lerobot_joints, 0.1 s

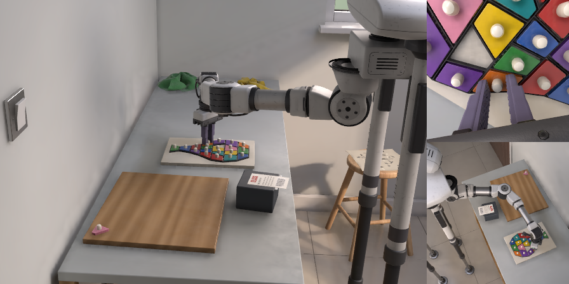R joints 16 85 97 69 93 81 134, 632 -487 31, 0 0 -100, 65 76 0, 21. Torso joints 618. Base. Camera 579 1520 851, 2 -92 -38, -100 -2 2
{"j1.pos": 16.4, "j2.pos": 84.7, "j3.pos": 97.4, "j4.pos": 69.4, "j5.pos": 92.5, "j6.pos": 81.1, "j7.pos": 133.9, "grip.pos": 19, "t1.pos": 618.2, "forward.pos": 0.0, "left.pos": 0.0, "turn_left.pos": 0.0}

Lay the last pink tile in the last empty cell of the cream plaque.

{"j1.pos": 16.2, "j2.pos": 85.2, "j3.pos": 97.1, "j4.pos": 69.7, "j5.pos": 92.2, "j6.pos": 81.6, "j7.pos": 133.8, "grip.pos": 24, "t1.pos": 618.2, "forward.pos": 0.1, "left.pos": 0.0, "turn_left.pos": 0.0}
